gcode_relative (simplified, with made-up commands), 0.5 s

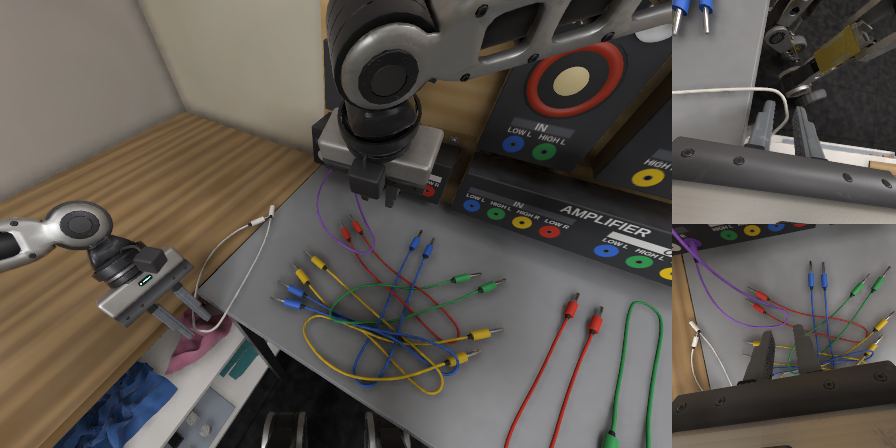R 383 -59 1001, 34 -15 -93, -42 -91 0, 24. L 277 232 814, -30 -49 -82, -85 52 0, 23. Base. Head 0 49. Camera 118 0 1243, 66 0 -75, 0 -100 0

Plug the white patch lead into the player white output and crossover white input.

T1 G91 G1 X0.0 Y2.0 Z9.9 A0.0 B0.0 C0.5 S23.6
T2 G91 G1 X11.3 Y17.5 Z36.1 A0.0 B-0.1 C0.5 S22.6
